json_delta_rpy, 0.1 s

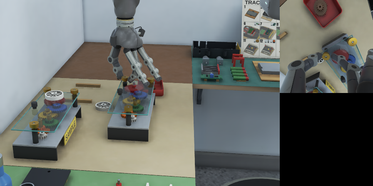R 621 87 115, 0 0 -100, -83 56 0, 28, tips 0 -27 176, 30 124 157, 0 24 178, -30 122 160. Base. Camera 400 1452 603, 11 -92 -37, -99 -13 1

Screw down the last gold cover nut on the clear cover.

{}
